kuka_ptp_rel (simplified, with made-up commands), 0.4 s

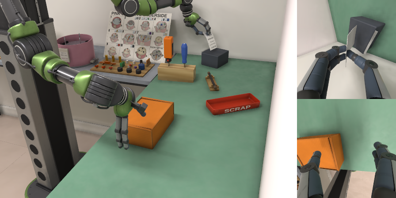R joints 11 20 69 54 -99 77, 585 -190 123, 5 25 -97, 8 -97 -24, 126, tips 0 -75 146, 12 74 147, -12 74 147. L joints 59 26 69 2 -80 -58, 481 732 179, 75 16 -64, -66 13 -74, 0, tips 0 6 144, 12 -7 146, -12 -5 146. Torso joints 763. Base. Camera 1090 -875 696, -47 74 -48, 86 51 -5

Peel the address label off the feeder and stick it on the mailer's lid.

L: PTP_REL {A1 -9.87, A2 -9.16, A3 19.62, A4 -4.15, A5 -11.67, A6 16.00}
